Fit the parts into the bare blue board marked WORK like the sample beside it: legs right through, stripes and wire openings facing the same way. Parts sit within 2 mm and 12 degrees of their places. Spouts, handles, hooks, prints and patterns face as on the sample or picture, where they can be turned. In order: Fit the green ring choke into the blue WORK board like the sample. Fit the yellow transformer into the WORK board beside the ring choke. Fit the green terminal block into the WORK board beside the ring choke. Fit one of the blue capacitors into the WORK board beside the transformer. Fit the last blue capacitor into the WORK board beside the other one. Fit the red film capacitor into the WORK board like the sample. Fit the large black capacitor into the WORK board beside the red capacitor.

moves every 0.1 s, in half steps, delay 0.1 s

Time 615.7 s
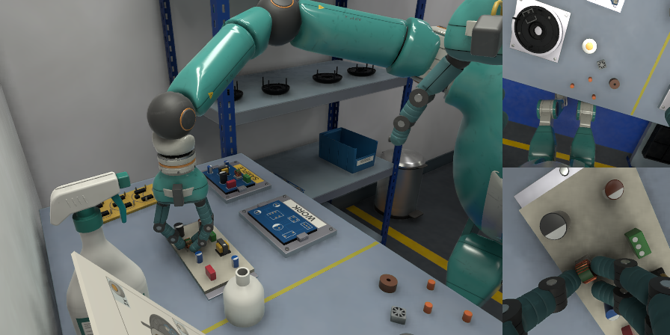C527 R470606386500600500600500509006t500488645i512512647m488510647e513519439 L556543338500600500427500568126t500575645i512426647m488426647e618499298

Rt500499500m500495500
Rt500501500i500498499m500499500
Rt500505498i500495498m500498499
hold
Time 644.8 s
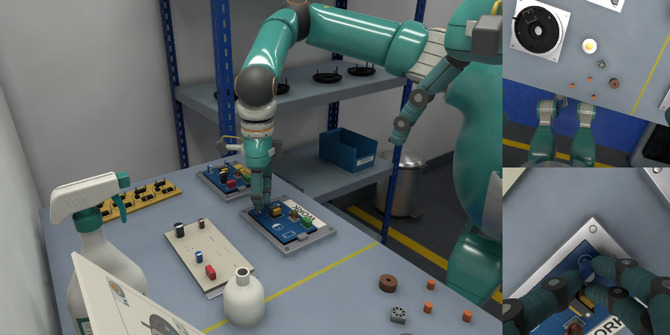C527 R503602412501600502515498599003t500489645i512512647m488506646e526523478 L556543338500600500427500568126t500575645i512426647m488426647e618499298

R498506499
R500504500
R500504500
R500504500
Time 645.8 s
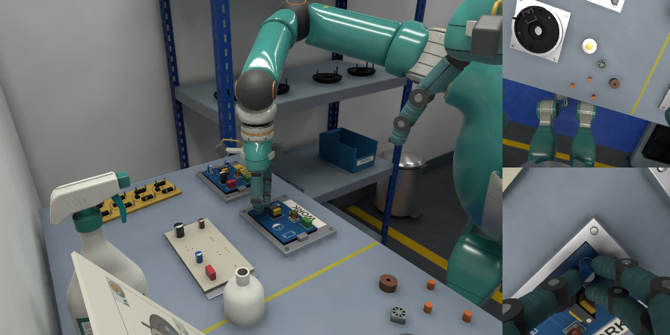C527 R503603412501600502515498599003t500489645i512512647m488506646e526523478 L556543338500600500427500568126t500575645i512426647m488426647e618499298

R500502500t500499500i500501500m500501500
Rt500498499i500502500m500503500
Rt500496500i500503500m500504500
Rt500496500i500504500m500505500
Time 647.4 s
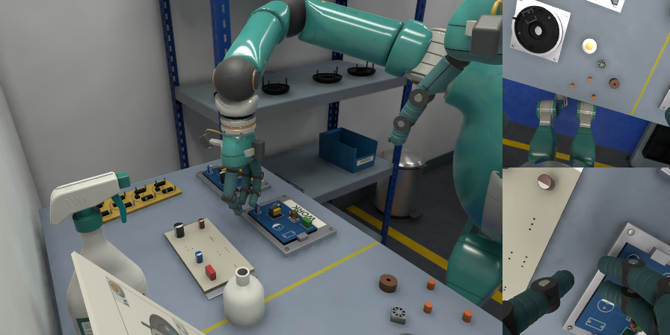C527 R493596399501600502551498586019t500481645i512517647m488517646e521519467 L556543338500600500427500568126t500575645i512426647m488426647e618499298

R438512418499570502500
R445514427499562502500
R453514437499552502500e489502420
R466516457499538502500e492510442
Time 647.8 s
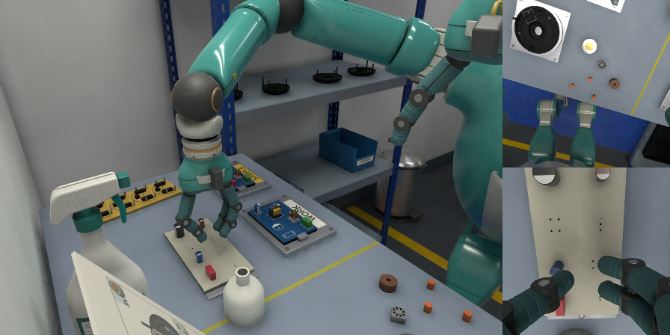C527 R480599382501600501586499551019t500481645i512518647m488517646e515514444 L556543338500600500427500568126t500575645i512426647m488426647e618499298

R479516473499524502500e495512466
R490510486e498508485
R498504496499502502500e499502497
Re502494501
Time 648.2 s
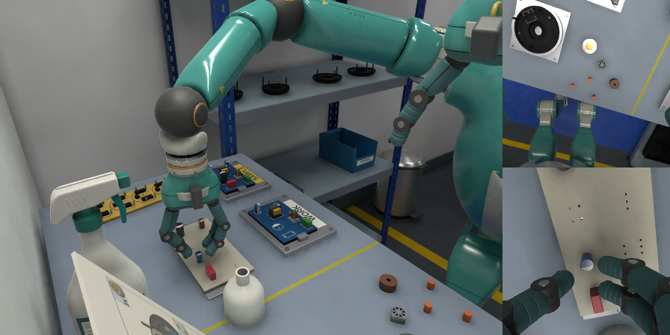C527 R476601376500600501593499537019t500481645i512518647m488517646e514517434 L556543338500600500427500568126t500575645i512426647m488426647e618499298

hold
hold
R500506500
R500512500
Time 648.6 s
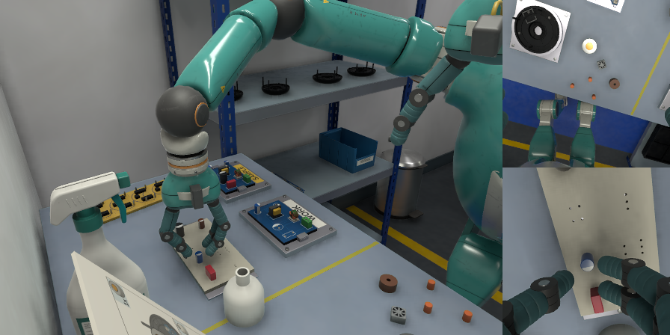C527 R476601376500600500593500537019t500481645i512518647m488517646e514516434 L556543338500600500427500568126t500575645i512426647m488426647e618499298

R500516500
R500516500i500499500
R500514500t500503499i500496499m500498499
R500510500t500502500i500498500m500498500
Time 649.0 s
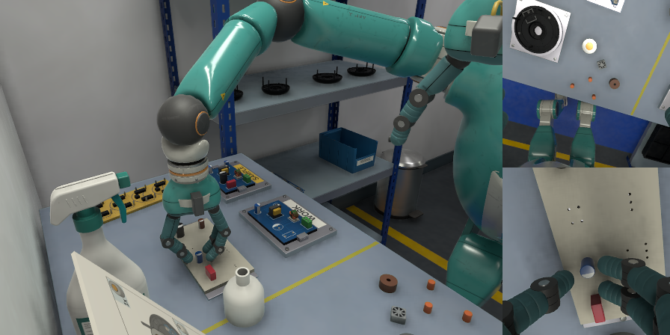C527 R476605376500600500593500537018t500482645i512517647m488517646e514517433 L556543338500600500427500568126t500575645i512426647m488426647e618499298

Rt500502499i500497499
Rt500503499i500497499m500497499
R500500500t500501500i500499500m500499500
Rt500502500i500498500m500498500
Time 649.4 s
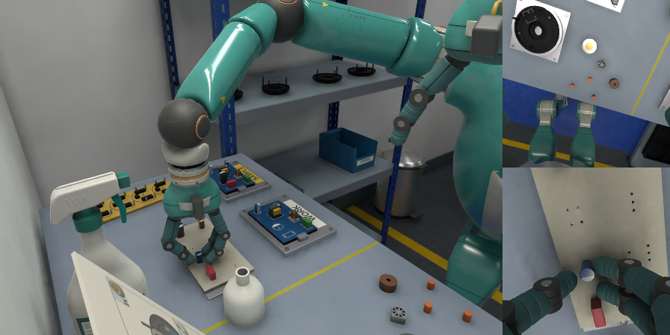C527 R476606376500600500593500537013t500484644i512514646m488515646e513517433 L556543338500600500427500568126t500575645i512426647m488426647e618499298

Rt500502501i500497501m500497501
Rt500503501i500496500
Rt500503501i500496500m500496500
Rt500504501i500499500m500495500
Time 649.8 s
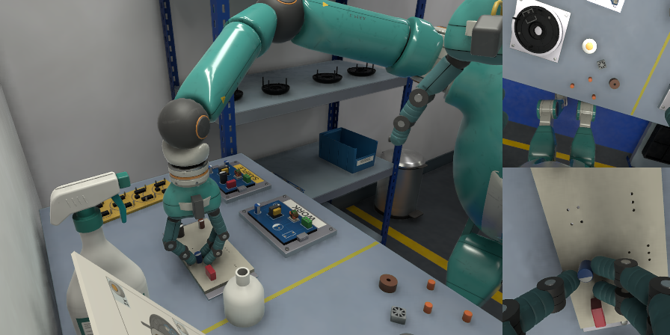C527 R476606376500600500593500537008t500486645i512512647m488512647e513517433 L556543338500600500427500568126t500575645i512426647m488426647e618499298

Rt500499500m500495500
Rm500495500
Rt500503499i500498499m500499500
Rt500507498i500496498m500498499
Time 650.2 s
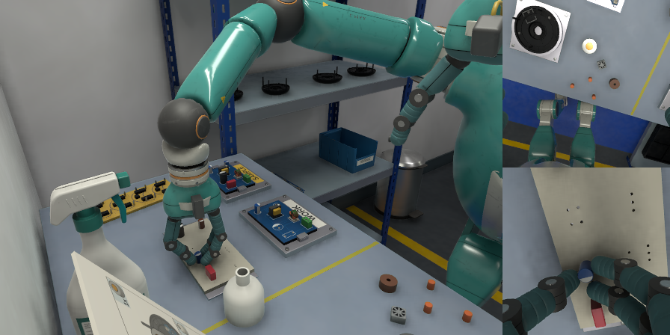C527 R476606376500600500593500537006t500486646i512512647m488507647e513517433 L556543338500600500427500568126t500575645i512426647m488426647e618499298

Ri500495498
R500496500
R500490500i500494498
R500486500
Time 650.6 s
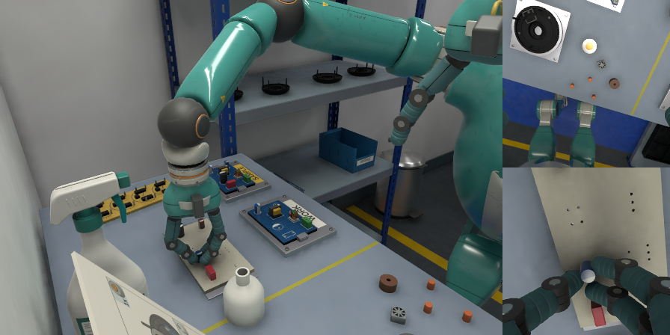C527 R476605376500600500593500537003t500489645i512512647m488506646e514517433 L556543338500600500427500568126t500575645i512426647m488426647e618499298

R500482500
R500480500
R500482500
R500490500
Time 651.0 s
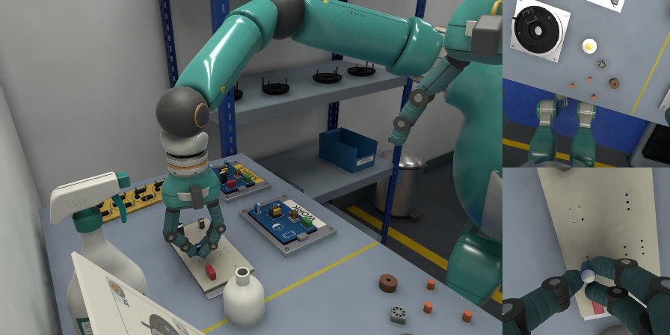C527 R476601376500600500593500537002t500489645i512512647m488506646e514516434 L556543338500600500427500568126t500575645i512426647m488426647e618499298

hold
hold
R510494511
R523488527
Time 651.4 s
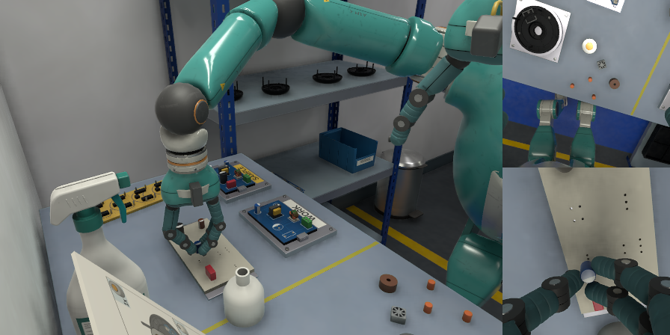C527 R477600377500600500593500538002t500489645i512512647m488506646e514515436 L556543338500600500427500568126t500575645i512426647m488426647e618499298

R538486545
R551488558501502498500e510502582
R559490568e515510595
R563492576501502498500
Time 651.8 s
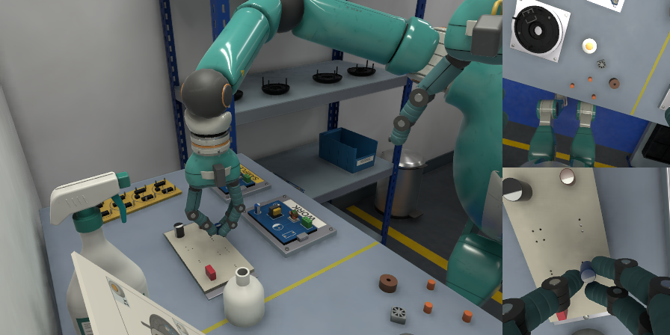C527 R485597387500600500593500537002t500489645i512512647m488506646e516514448 L556543338500600500427500568126t500575645i512426647m488426647e618499298

R566494575501502498500
R566496575501502498500
R566498575501502498500
R563502573501502498500e542538583
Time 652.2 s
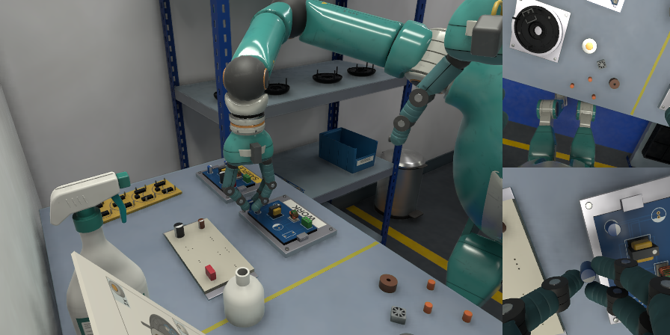C527 R500596404500600501594500535002t500489645i512512647m488506646e522520470 L556543338500600500427500568126t500575645i512426647m488426647e618499298

R555510563501502498500e541528569
R544516550501502498500e537520554
R526524531
R510526514
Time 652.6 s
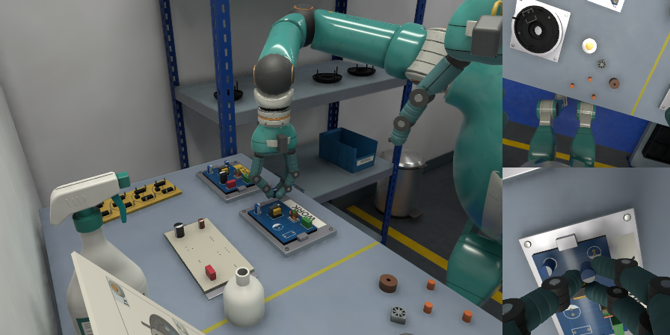C527 R511599417500600501594500534002t500489645i512512647m488506646e532527487 L556543338500600500427500568126t500575645i512426647m488426647e618499298

R502518504
hold
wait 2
R500502500
R500504500500502500500
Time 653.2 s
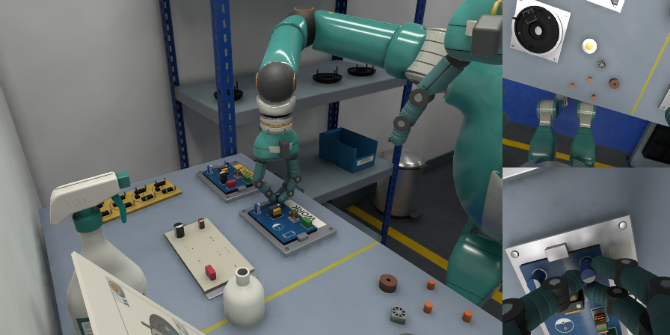C527 R512602418500600501594499534002t500489645i512512647m488506646e532527487 L556543338500600500427500568126t500575645i512426647m488426647e618499298

R502504501
R500504500
R500506500
R500506500
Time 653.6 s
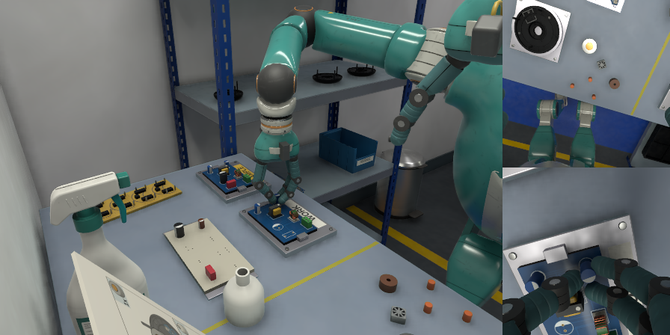C527 R512603418500600501594499533002t500489645i512512647m488506646e532527487 L556543338500600500427500568126t500575645i512426647m488426647e618499298

hold
hold
hold
R500502500
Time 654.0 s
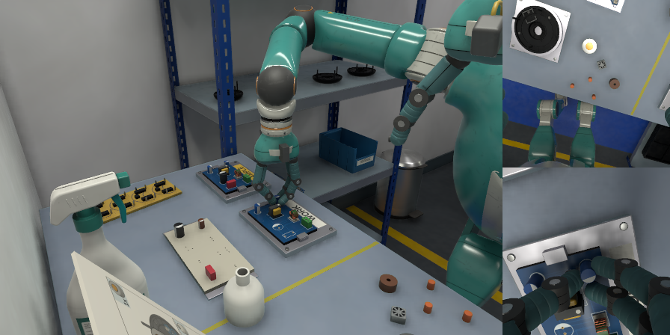C527 R512603418500600501594499533002t500489645i512512647m488506646e531527487 L556543338500600500427500568126t500575645i512426647m488426647e618499298

Rt500502499i500495498
R500502500t500501500i500498500
R500502500t500499500i500501500m500501500
Rt500498500i500502500m500503500
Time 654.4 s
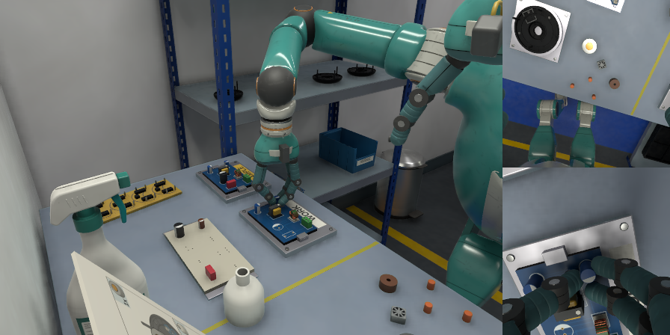C527 R512604418500600501594499533003t500489645i512512647m488506646e531527486 L556543338500600500427500568126t500575645i512426647m488426647e618499298

Rt500497500i500503500m500504500
Rt500496500i500504500m500505500
Rt500496500i500504500m500508501
Rt500497500i500501500
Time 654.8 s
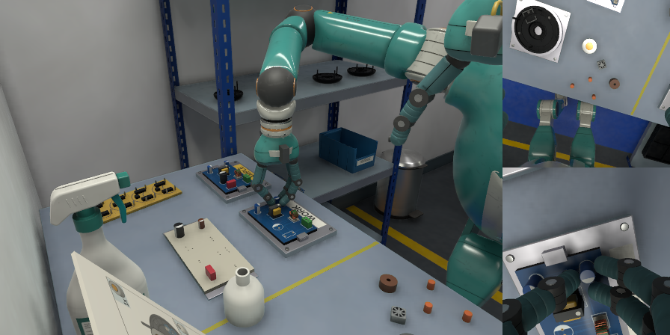C527 R512604418500600501594499533009t500486646i512515647m488509646e531527486 L556543338500600500427500568126t500575645i512426647m488426647e618499298

hold
Rt500499500i500499499
hold
Rm500501500
R500498500
R501484498
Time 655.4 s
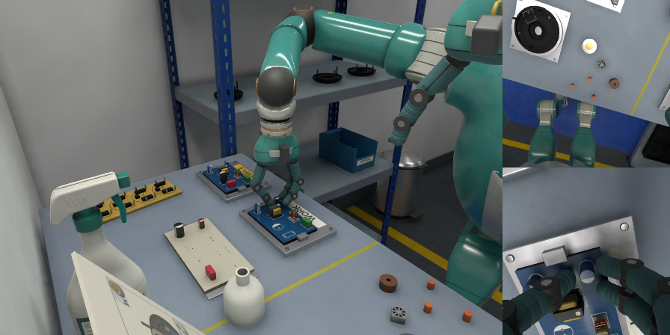C527 R512604418500600501594499533016t500483646i512516646m488516647e531527486 L556543338500600500427500568126t500575645i512426647m488426647e618499298

R499468494
R487456480500496500500
R475452461500494500500t500498500i500502500m500501500
R461466438500492500500
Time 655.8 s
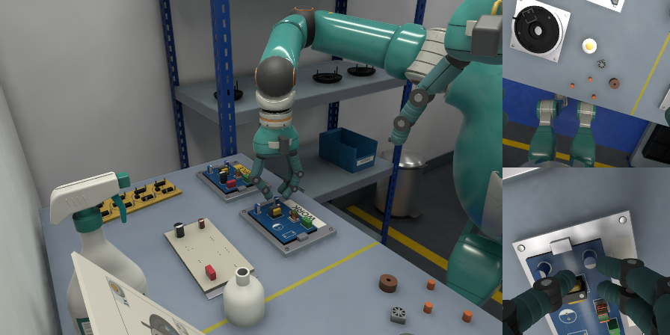C527 R511598416500600501594499534016t500483646i512516646m488516647e531527486 L556543338500600500427500568126t500575645i512426647m488426647e618499298

R454486423500490500500m500501500
R450500418499490502500
R448508417499490502500
R450512418499490502500
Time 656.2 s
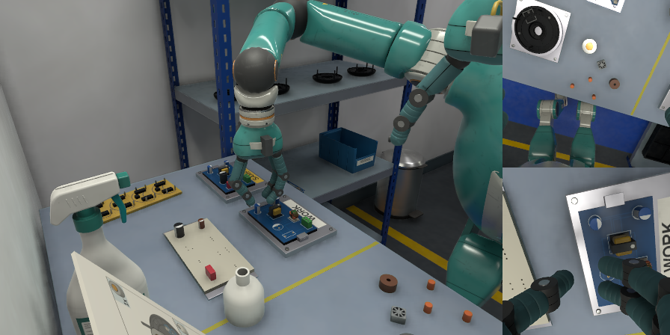C527 R501593400500600501591499541019t500481646i512518646m488517647e522519469 L556543338500600500427500568126t500575645i512426647m488426647e618499298

R450514418499490502500
R452516419499490502500e480490402
R454518423499490502500
R459518434499490502500
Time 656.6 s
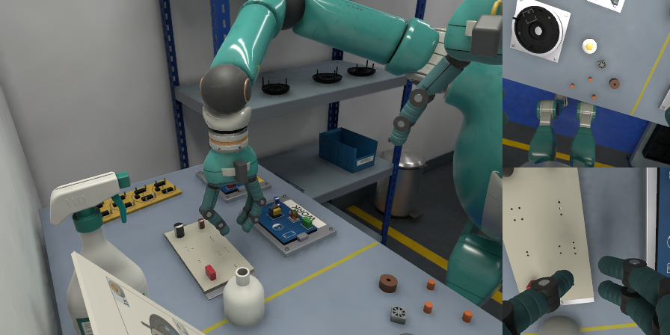C527 R490596382500600501588499548020t500481646i512518646m488517647e516513447 L556543338500600500427500568126t500575645i512426647m488426647e618499298

R466516445499492502500
R477516462
R485514476499498502500
R493510488
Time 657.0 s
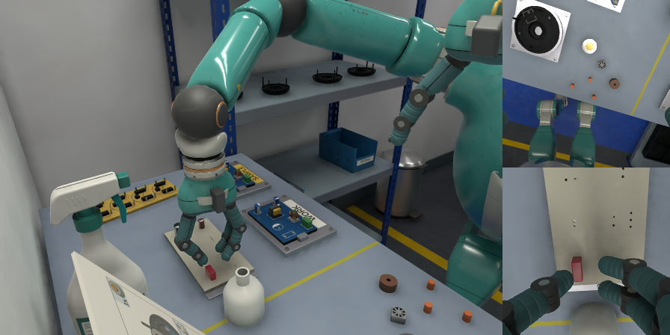C527 R483600370500600501585499552020t500481646i512518646m488517647e514515431 L556543338500600500427500568126t500575645i512426647m488426647e618499298

R498504496500498500500
R499500502
hold
hold
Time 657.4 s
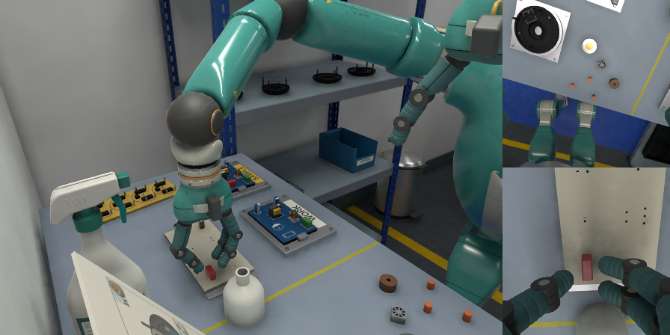C527 R482601368500600501584500553020t500481646i512518646m488517647e514515429 L556543338500600500427500568126t500575645i512426647m488426647e618499298

hold
R500506500
R500512500
R500516500
R502516501t500501500m500499500
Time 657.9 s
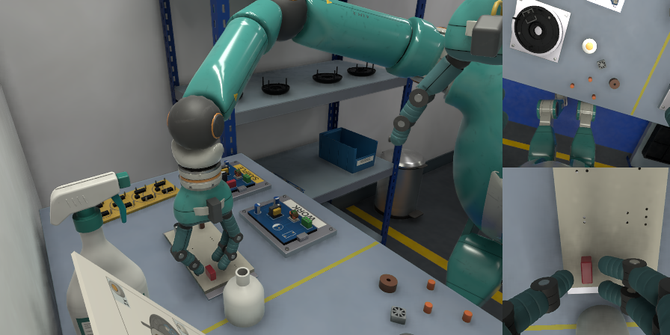C527 R482603368500600501585500553020t500481646i512518646m488517647e514516429 L556543338500600500427500568126t500575645i512426647m488426647e618499298

R502514501t500504499i500498500m500497499
R500510500t500502500m500499500
Rt500503499m500497499
Rt500499500m500501500
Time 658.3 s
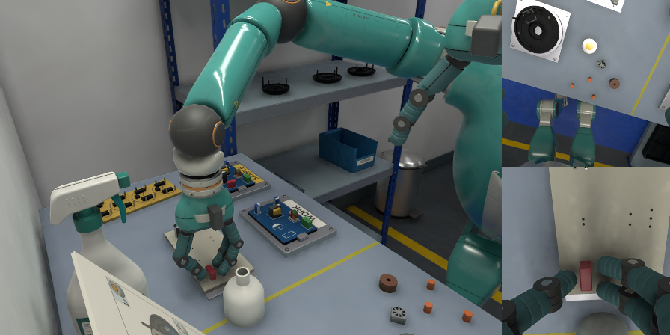C527 R482606368500600501585500553016t500483645i512517646m488516646e514517428 L556543338500600500427500568126t500575645i512426647m488426647e618499298

Rt500504500i500497500m500496500
Ri500496500m500496500
Rt500504500i500496500
Rt500505500i500496500m500495500
Rt500500501i500495500
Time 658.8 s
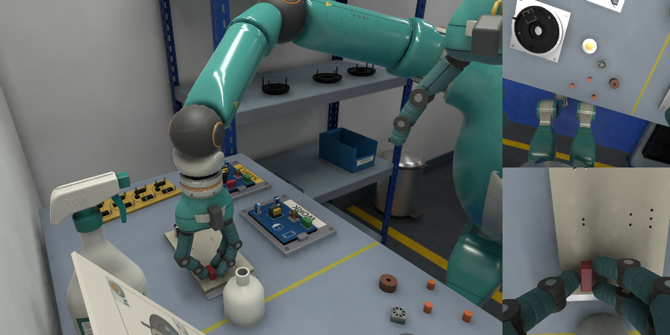C527 R482606368500600501585500553009t500487645i512513646m488512646e514517428 L556543338500600500427500568126t500575645i512426647m488426647e618499298

Rt500501500i500499500m500499500
Rt500504498i500497499m500498499
Rt500505497i500499498
Rt500507498i500496499m500496499
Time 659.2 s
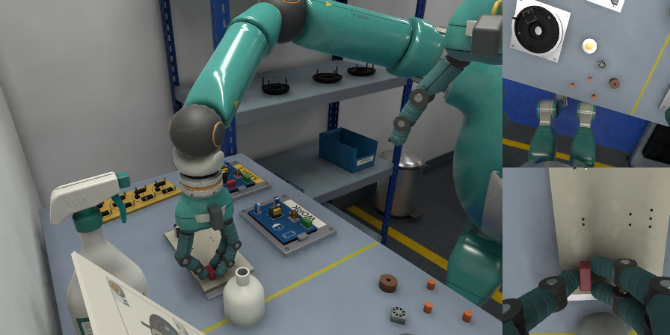C527 R482606368500600501585500553007t500487646i512512647m488511647e514517428 L556543338500600500427500568126t500575645i512426647m488426647e618499298

R500496500t500506498i500496499
R500492500m500495498
R500486500t500505498
R500482500
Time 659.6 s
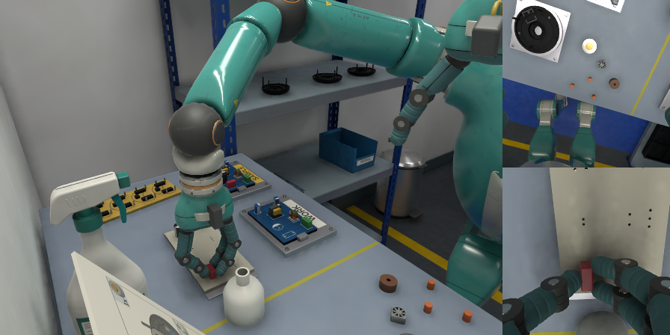C527 R482605368500600501585500553006t500488646i512512647m488511647e514516428 L556543338500600500427500568126t500575645i512426647m488426647e618499298

R500480500
R500482500
R500488500
hold
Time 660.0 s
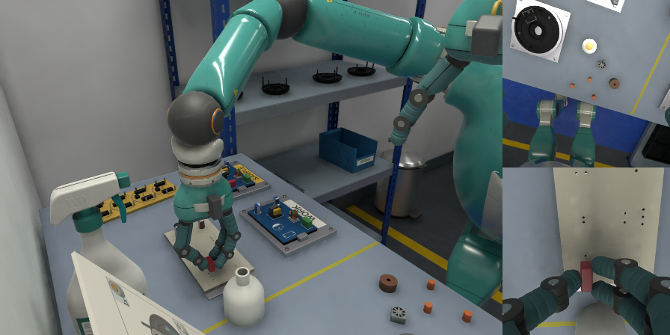C527 R482601368500600501585500553006t500488646i512512647m488511647e514515429 L556543338500600500427500568126t500575645i512426647m488426647e618499298

hold
hold
R510496506500488500500
R521492516500472500500
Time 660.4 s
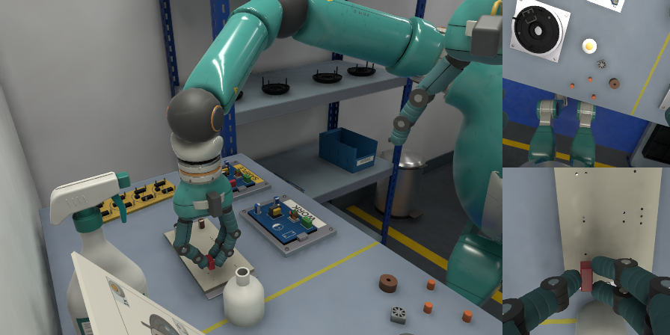C527 R482600369500600501584500554006t500488646i512512647m488511647e514515429 L556543338500600500427500568126t500575645i512426647m488426647e618499298

R536492525500452500500e500498545
R548494533500436500500e501500555
R554498539503428499500e503500554
R555498540503424499500
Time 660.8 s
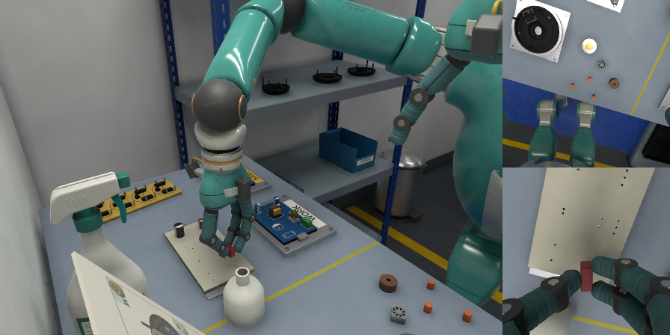C527 R491599375499600501556500583006t500488646i512512647m488511647e515514438 L556543338500600500427500568126t500575645i512426647m488426647e618499298

R557500541501424498500
R557500541501424498500
R557502541503424499500
R555502540503424499500
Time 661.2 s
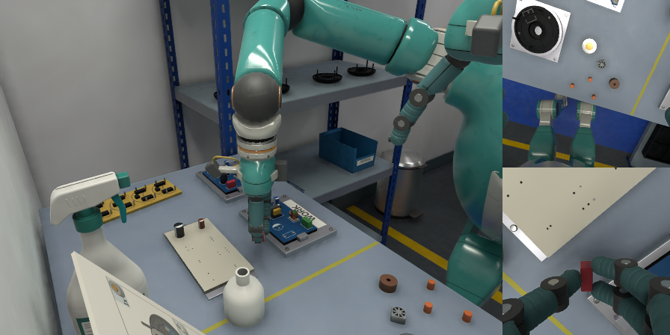C527 R503599384499600501501499600006t500488646i512512647m488511647e516514450 L556543338500600500427500568126t500575645i512426647m488426647e618499298

R554504539503428499500
R548506536503434499500
R534512524501452498500
R519514515501472498500
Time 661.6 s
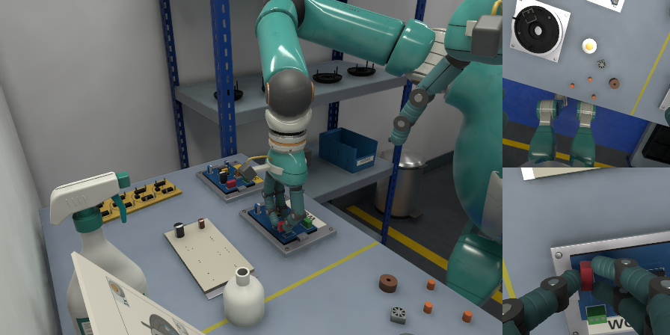C527 R515600392497600502448497585006t500488646i512512647m488511647e519516461 L556543338500600500427500568126t500575645i512426647m488426647e618499298

R509510508501488498500
R503504502
hold
hold
R498502499
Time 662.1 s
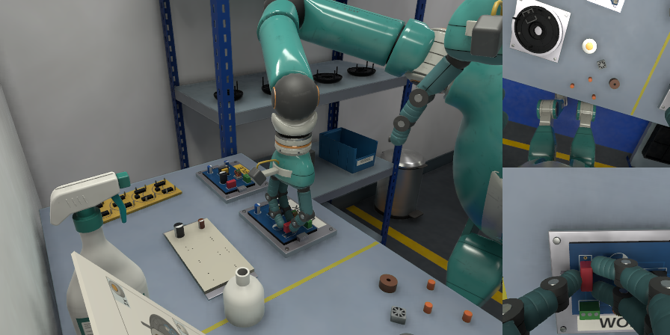C527 R516602393498600502443497582006t500488646i512512647m488511647e519517461 L556543338500600500427500568126t500575645i512426647m488426647e618499298

R498506499
R500506500
R500504500
R500504500
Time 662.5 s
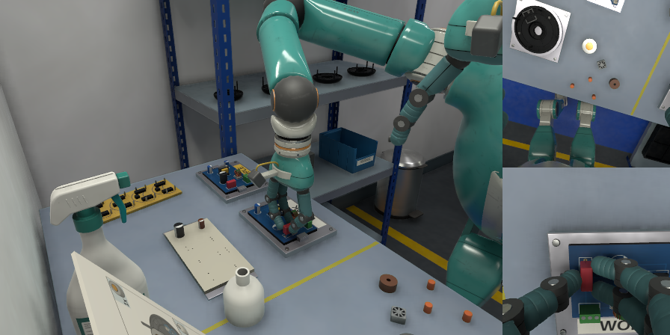C527 R516603393498600502444497583006t500488646i512512647m488511647e519517461 L556543338500600500427500568126t500575645i512426647m488426647e618499298

R500506500
hold
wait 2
R500502500
R500504500t500503499m500497499
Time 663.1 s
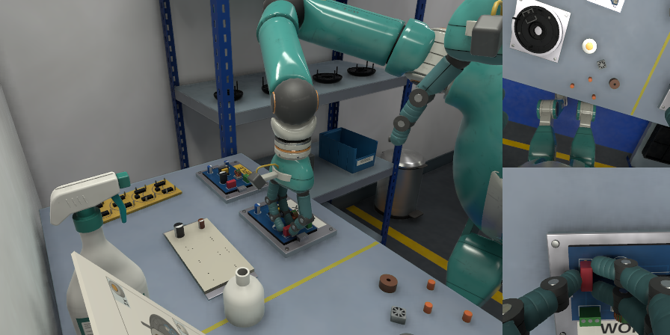C527 R516603393498600502444497583006t500488646i512512647m488511647e518517460 L556543338500600500427500568126t500575645i512426647m488426647e618499298

Rt500501500i500499500m500499500
R500502500t500499500i500501500m500501500
Rt500498500i500503500m500502500
Rt500497500i500504500m500504500
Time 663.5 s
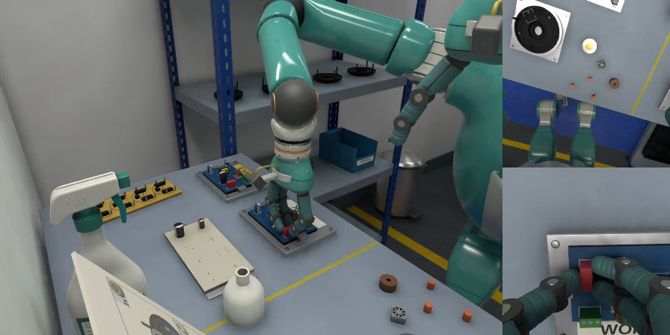C527 R516604393498600502444497583008t500487646i512513647m488512647e518517460 L556543338500600500427500568126t500575645i512426647m488426647e618499298

Rt500496500i500505500m500505500
Rt500496500i500503500
hold
hold
